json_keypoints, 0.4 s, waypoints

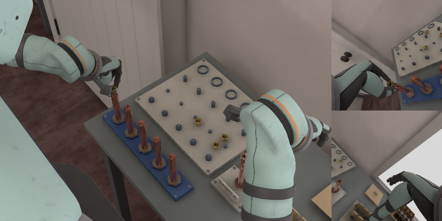R 449 -130 269, 0 0 -100, 100 0 0, 81, tips 13 -10 103, 18 89 104, 3 90 105. L 347 312 122, 0 0 -100, -91 -41 0, 6, tips 13 -25 104, 13 -51 105, 6 -37 61. Base. Camera 2 -404 998, 35 52 -78, 79 -61 -4
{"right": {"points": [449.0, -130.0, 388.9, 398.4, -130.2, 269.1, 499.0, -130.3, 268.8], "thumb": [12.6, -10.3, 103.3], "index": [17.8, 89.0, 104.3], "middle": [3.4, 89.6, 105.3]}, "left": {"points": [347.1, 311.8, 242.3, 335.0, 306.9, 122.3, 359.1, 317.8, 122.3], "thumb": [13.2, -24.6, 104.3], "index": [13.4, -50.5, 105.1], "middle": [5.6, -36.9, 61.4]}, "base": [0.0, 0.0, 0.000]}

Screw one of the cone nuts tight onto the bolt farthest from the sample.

{"right": {"points": [448.6, -129.7, 389.1, 398.1, -129.9, 269.2, 498.7, -130.0, 269.0]}, "left": {"points": [347.2, 310.9, 241.1, 336.6, 314.3, 121.2, 355.8, 308.6, 121.0], "thumb": [13.9, -35.8, 101.5], "index": [14.7, -39.6, 102.2], "middle": [5.6, -36.9, 57.1]}}
